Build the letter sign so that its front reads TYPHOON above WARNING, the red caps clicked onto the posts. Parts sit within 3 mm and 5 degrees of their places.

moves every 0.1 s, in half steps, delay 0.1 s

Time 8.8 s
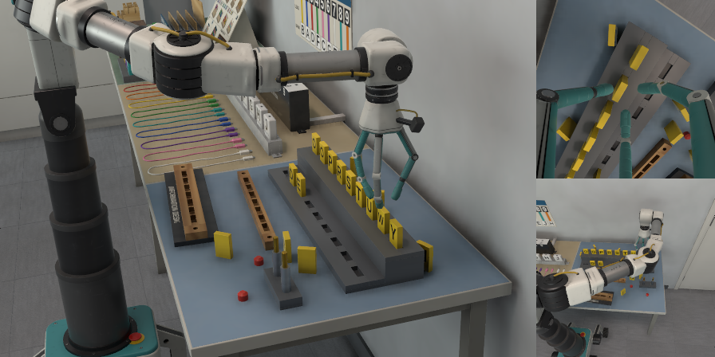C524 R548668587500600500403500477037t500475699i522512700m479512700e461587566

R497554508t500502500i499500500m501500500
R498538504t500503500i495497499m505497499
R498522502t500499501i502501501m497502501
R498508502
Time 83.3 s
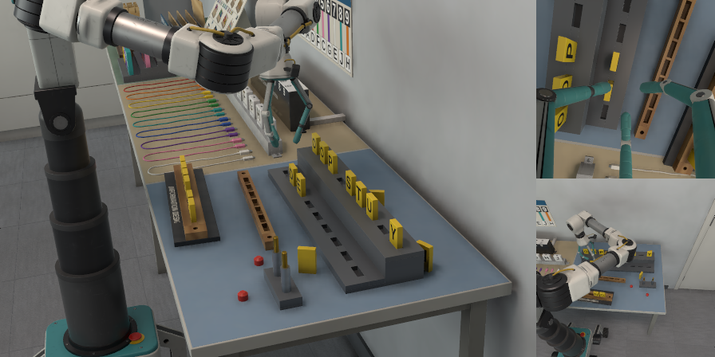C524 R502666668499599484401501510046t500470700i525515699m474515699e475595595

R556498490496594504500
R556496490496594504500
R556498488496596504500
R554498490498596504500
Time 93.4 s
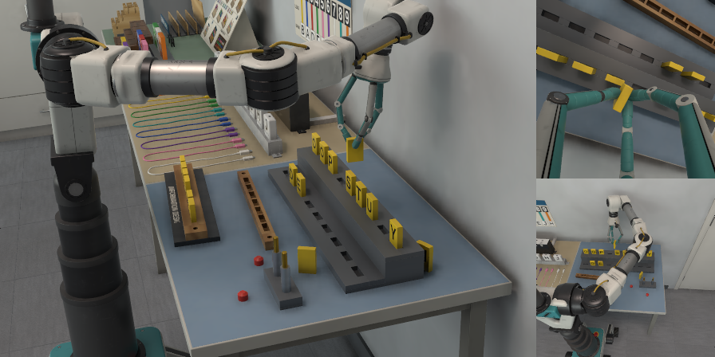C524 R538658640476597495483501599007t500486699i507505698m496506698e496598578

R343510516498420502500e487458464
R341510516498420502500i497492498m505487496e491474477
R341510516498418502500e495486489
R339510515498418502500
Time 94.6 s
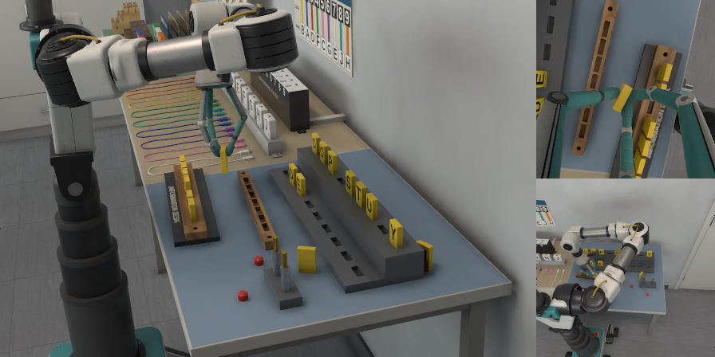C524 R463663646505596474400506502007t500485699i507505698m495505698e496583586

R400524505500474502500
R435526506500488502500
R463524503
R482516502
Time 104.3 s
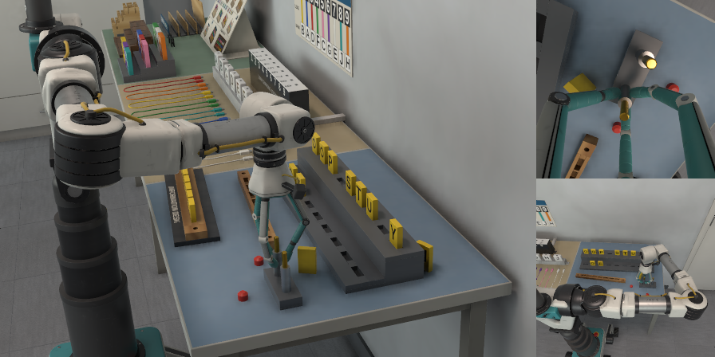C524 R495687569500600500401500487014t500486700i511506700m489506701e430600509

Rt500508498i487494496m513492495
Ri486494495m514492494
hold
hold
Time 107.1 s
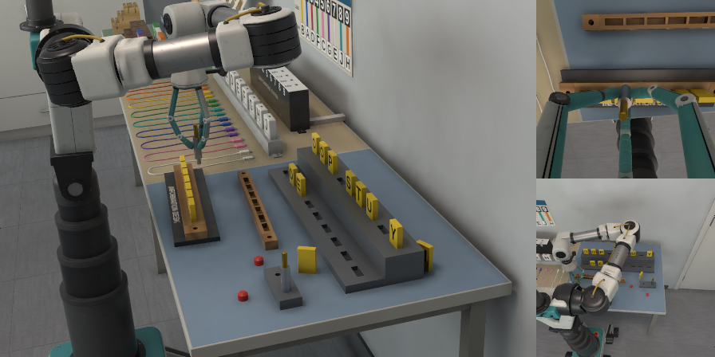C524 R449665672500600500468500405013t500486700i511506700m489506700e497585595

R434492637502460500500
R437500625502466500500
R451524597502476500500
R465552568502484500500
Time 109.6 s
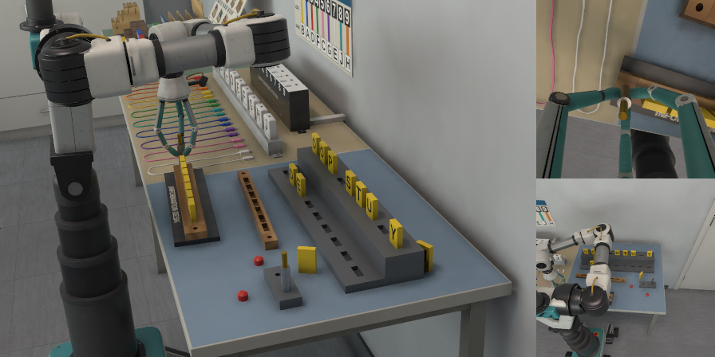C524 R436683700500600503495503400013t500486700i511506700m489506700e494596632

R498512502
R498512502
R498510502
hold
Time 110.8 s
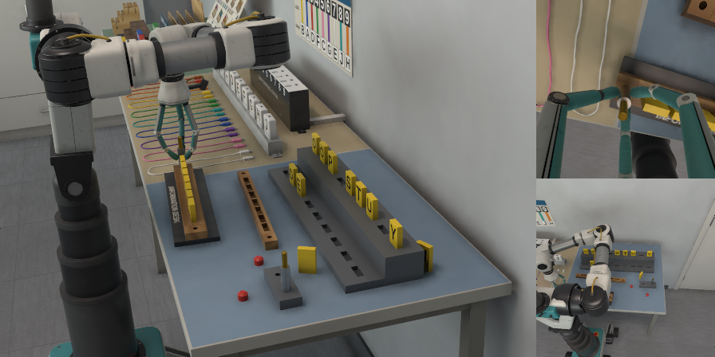C524 R436685700500600503495503400017t500484701i512507700m487507700e494598632

R498494502t500495499i506504499m494504499
R498474502t500497499
R498446502
R498408502e499442492
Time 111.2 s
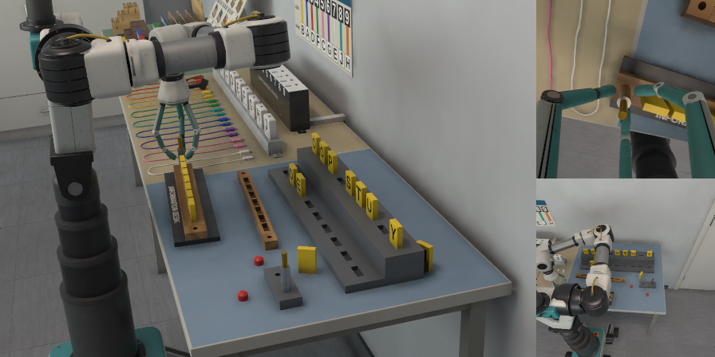C524 R436684700500600503495503400030t500478700i518511700m482510699e494597632

R498382498
R508382483
R519404462
R540440428498502500500
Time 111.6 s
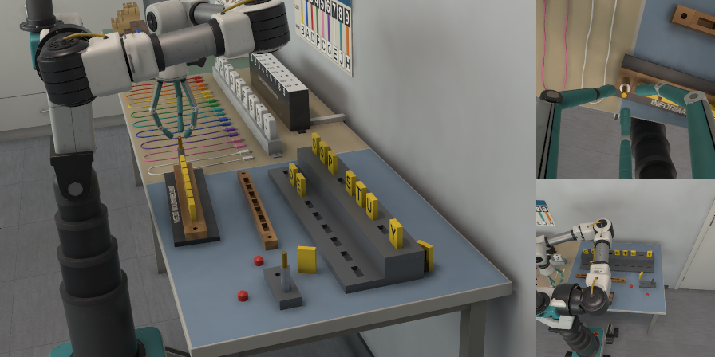C524 R437667699500600504495503400031t500478700i519511699m481511699e494587629

R558468397498506500500
R571486376498508500500
R576494365498510500500
R577498361498510500500
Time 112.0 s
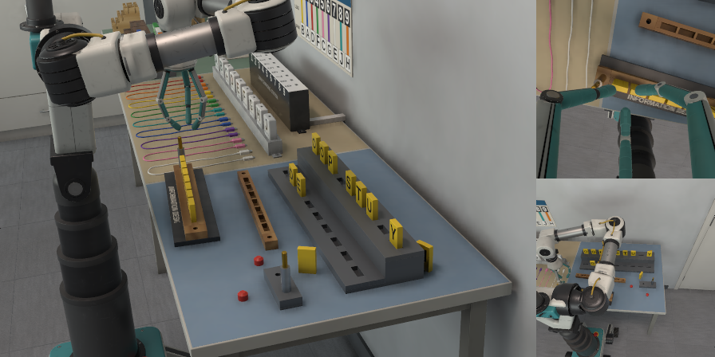C524 R445660685500600503493503400031t500478700i519511699m481511699e497584610

R577498361498512500500
R577498361496512499500e467516306
R576496363496512499500e449512306
R578496363496510499500
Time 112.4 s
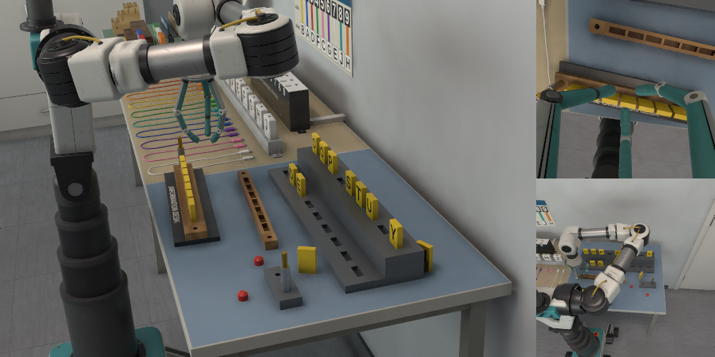C524 R458659661500600503486503401031t500478700i519511699m481511699e495586579

R579496361496510499500
R577498361496510499500
R577498361496512499500
R577498361498512500500
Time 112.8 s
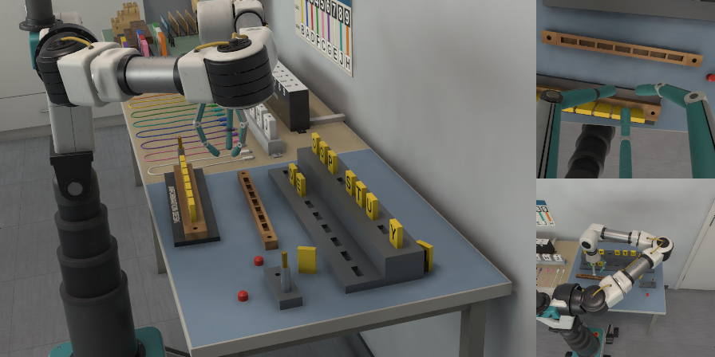C524 R472659638500600502481502402031t500478700i519511699m481511699e483589549

R579498361498512500500
R579496361496512498500
R579496361496512498500
R579496361496512498500
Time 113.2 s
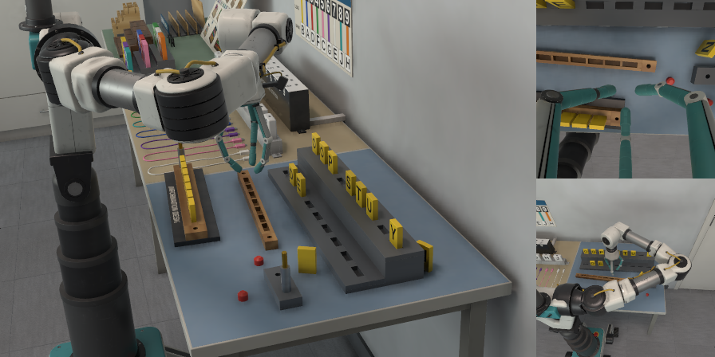C524 R485659615500600502474502403031t500478700i519511699m481511699e464593528

R579496361498512500500
R579496361498510500500
R579496361496510499500
R579496361496510498500
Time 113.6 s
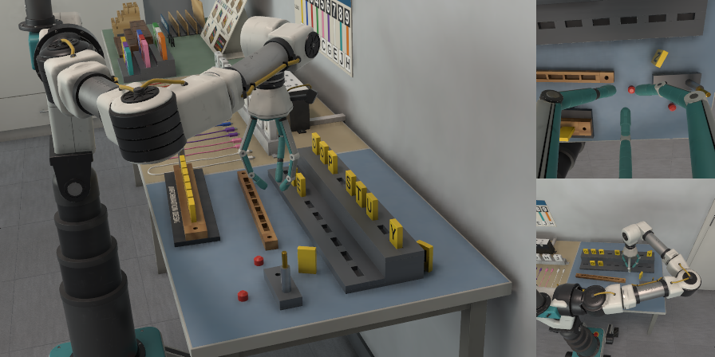C524 R498659591500600501468501405031t500478700i519511699m481511699e449596517

R576498363496510498500
R569506376498508498500
R558518395
R540536428498502500500
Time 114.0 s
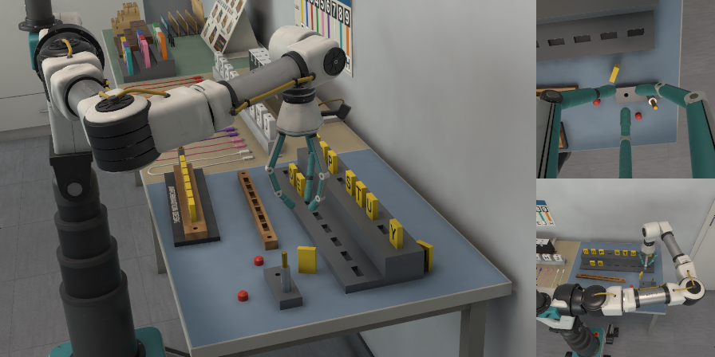C524 R511659568500600500462500407031t500478700i519511699m481511699e442597513

R522548458
R509546481
R501534494
hold
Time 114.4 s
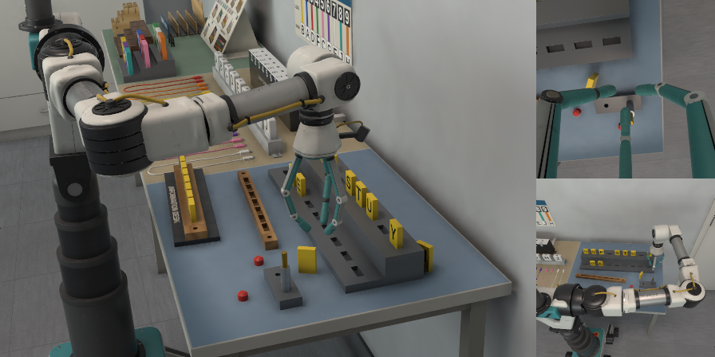C524 R516666559499600500462500408031t500478700i519511699m481511699e440598513

hold
hold
hold
B499500500
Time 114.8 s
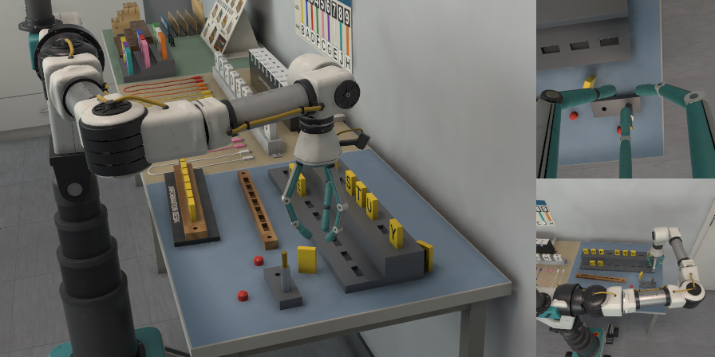C524 R516669558500600500462500408031t500478700i519511699m481511699e440598513

R498498502 B490501500
B476502500
B464502501
B461502501
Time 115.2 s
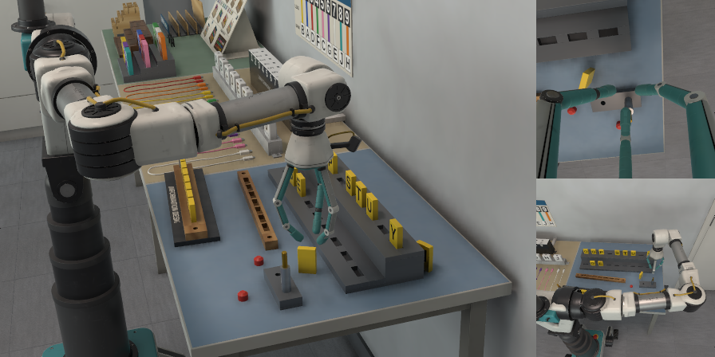C524 R510669557500600500462499408031t500478700i519511699m481511699e435598512

B468502500
B483502500
hold
hold
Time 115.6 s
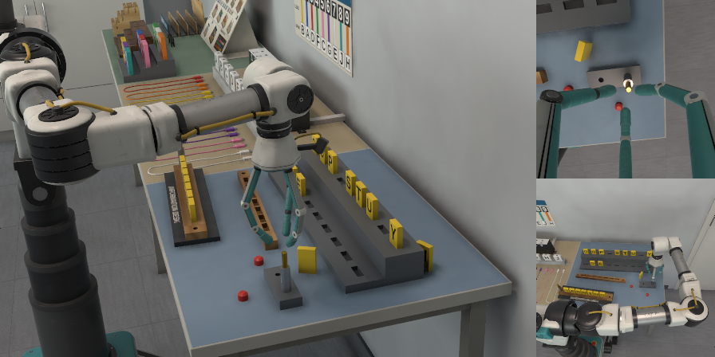C524 R498668556500600500462500408031t500478700i519511699m481511699e423598509

hold
hold
hold
hold
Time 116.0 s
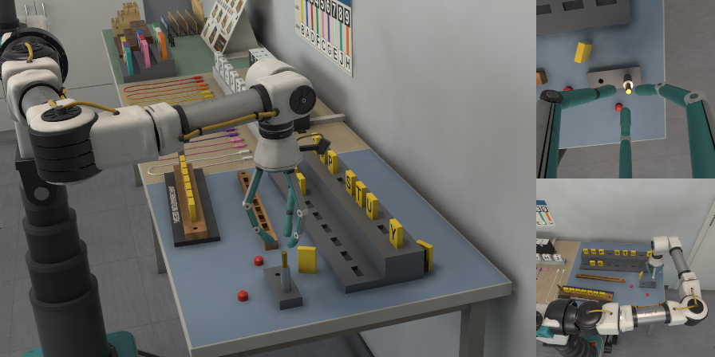C524 R499669555500600500462500408031t500478700i519511699m481511699e423598510

R498514498
R497534492
R497558492
R499572494
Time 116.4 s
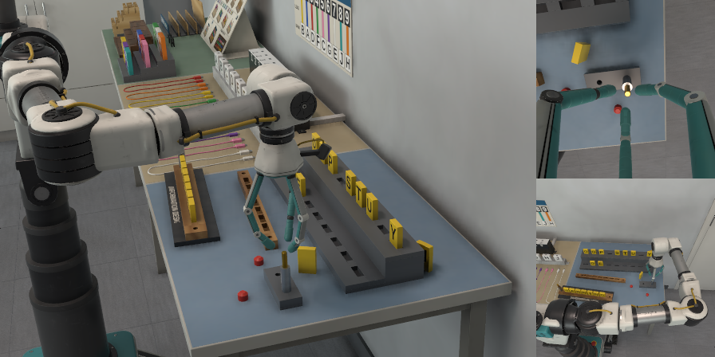C524 R499672555500600500462500408031t500478700i519511699m481511699e422598509

R498574498
R498566500
R496548501
R496532501
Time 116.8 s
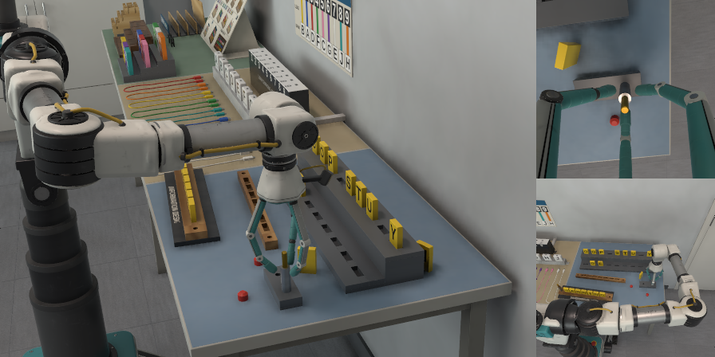C524 R499684554500600499462499408031t500478700i519511699m481511699e423600510

hold
hold
R498500502
hold
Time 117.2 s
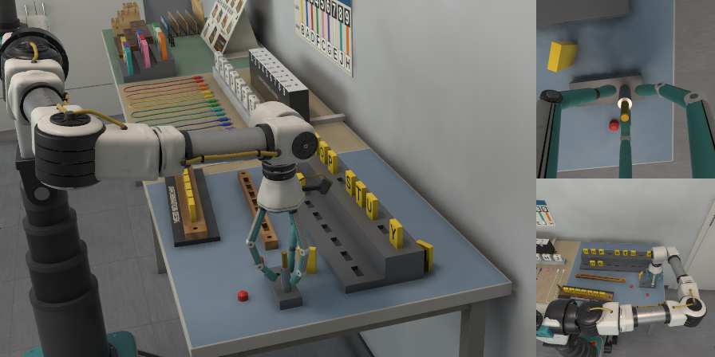C524 R499687554500600500462500408031t500478700i519511699m481511699e423600510

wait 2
Rt500509500i491494500m510495500
hold
Ri493496500m507496500
Ri496498500m504497500
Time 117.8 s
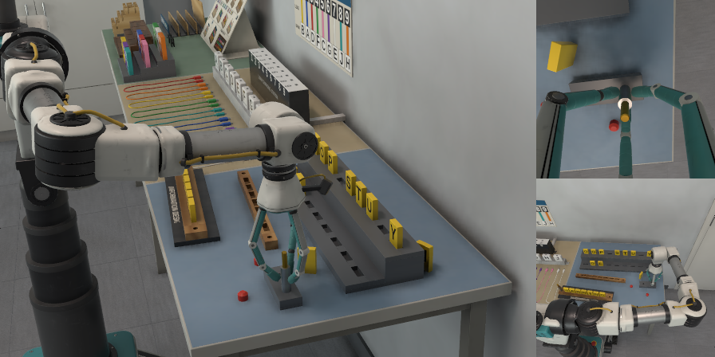C524 R499688554500600500462500408016t500485700i512507700m488507700e423600510

Rt500504499i494498499m506496499
Rt500505498i492497498m508494498
Rt500506498i490496497m510493496
Rt500507498i489495496m511492495
Rt500508498i488495495m513491494
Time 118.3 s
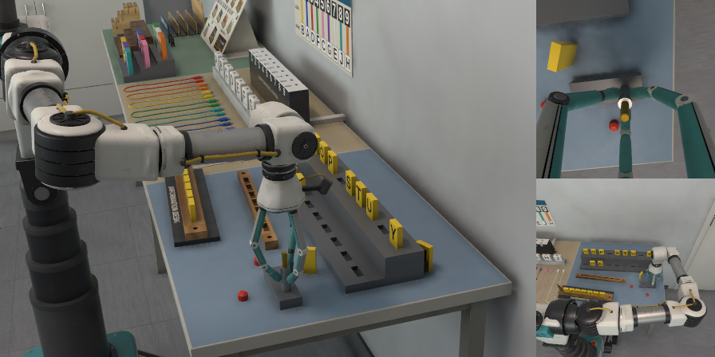C524 R499687554500600500462500408014t500486700i511506700m489506701e423600510

hold
hold
R498474502
R497452504
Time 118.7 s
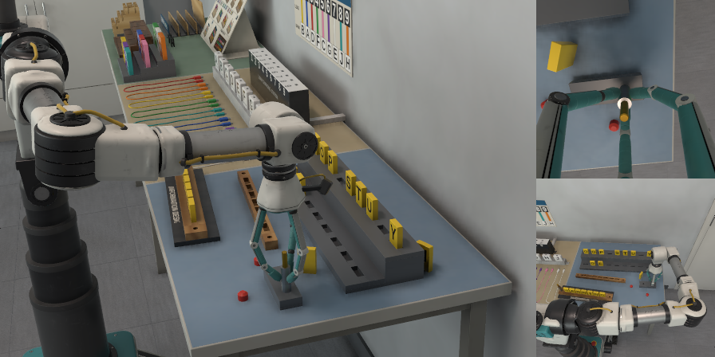C524 R499687554500600500462500408013t500486700i510506700m489506700e423600510

R493432509
R484428518
R469436536
R456448555
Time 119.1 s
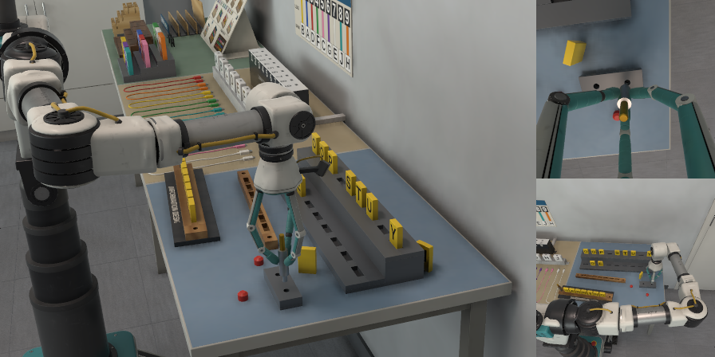C524 R498678556500600500462500408013t500486700i510506700m489505700e422599509

R438466577
R423480597
R411492611
R403498620
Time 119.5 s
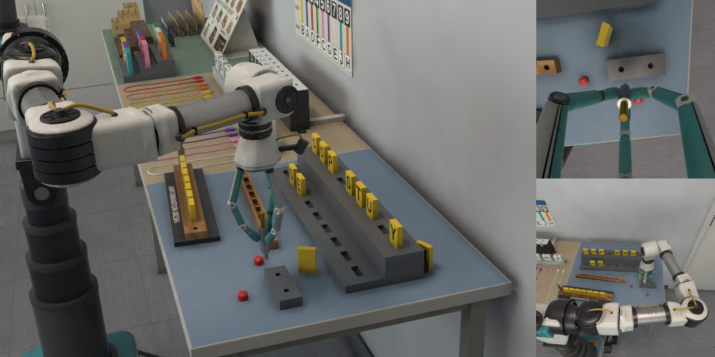C524 R488673568500600499462500408013t500486700i510506700m489505700e422599509

R401500626
R399502626e546502522
R398502628e559502530
R399500626e570500537
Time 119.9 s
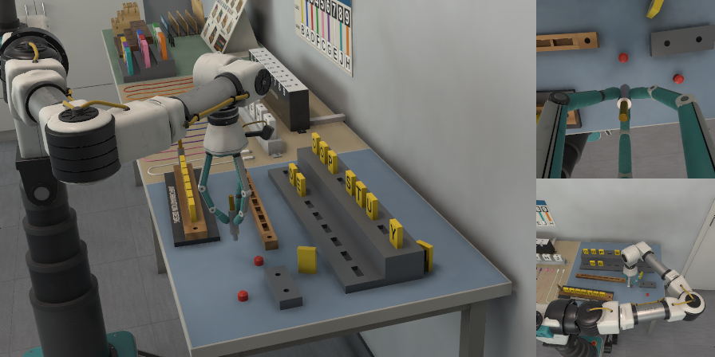C524 R472673589501600499462499408013t500486700i510506700m489505700e427600512

R399504622
R406508615
R423516593
R443522569
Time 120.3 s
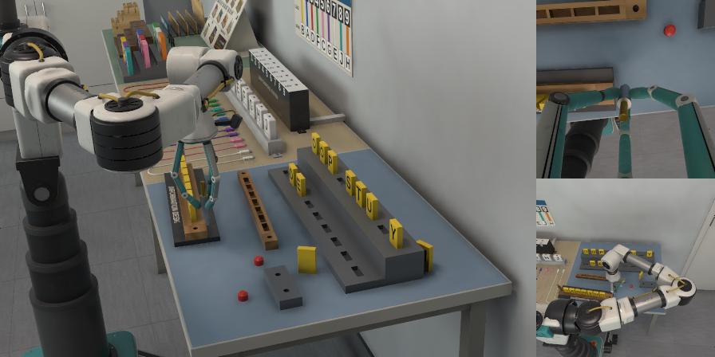C524 R457674609501600499462499408013t500486700i510506700m488505700e442600521

R464524542
R479520521502500500500
hold
R496504503502500500500
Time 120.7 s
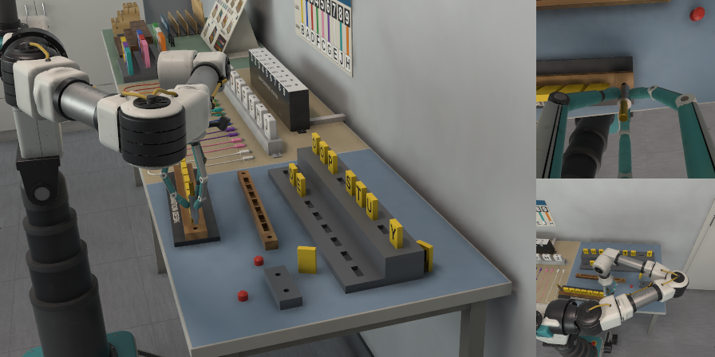C524 R451678616500600499462500408013t500486700i510506700m488505700e451603528

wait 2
R498498502
hold
R498500502
R498504502502500500500
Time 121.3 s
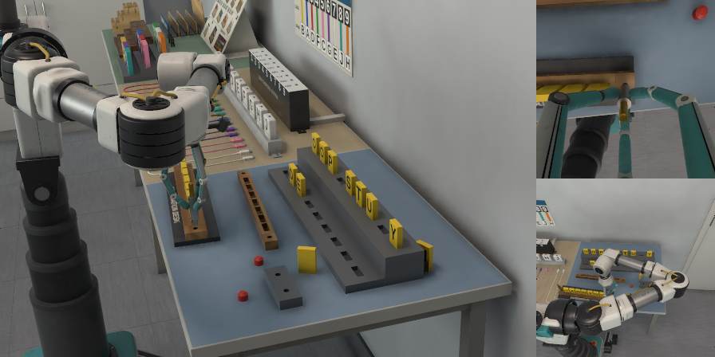C524 R451679616500600500462500408013t500486700i510506700m488505700e450603527

R496508499
R496512499
R496512499502500500500
R498512502
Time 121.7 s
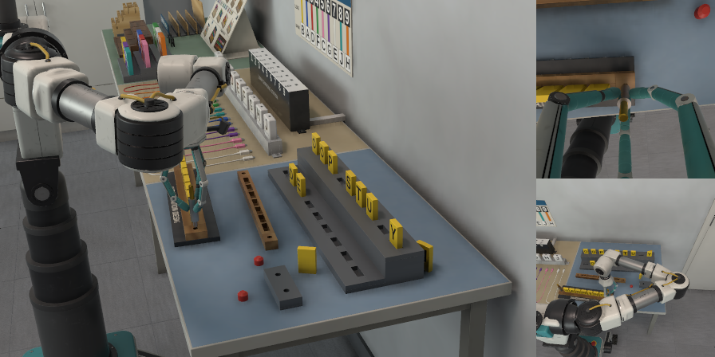C524 R451680615500600501462501408013t500486700i510506700m488505700e449603527

R498510502
R498510502
R498510502
R498510502
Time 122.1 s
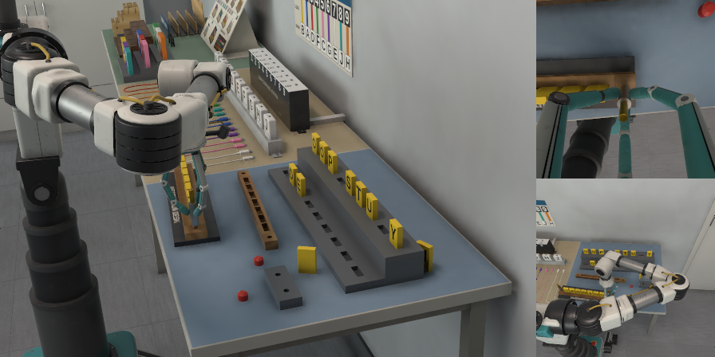C524 R451683615499600502462501408013t500486700i510506700m488505700e449605526

R498510502
R498510502
R498510502
hold
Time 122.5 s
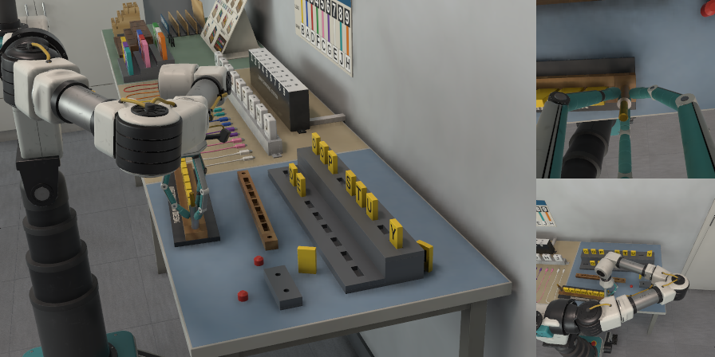C524 R451684616499600502462502408013t500486700i510506700m488505700e449605526

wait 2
R498500502t500501500i499500500m501500500
R498498502t500501500i500499500
Rt500499500i501500500m499500500
Rt500499500i501500500m499500500
Rt500498500i501501500m499501500
Rt500497500i502501500m498501500
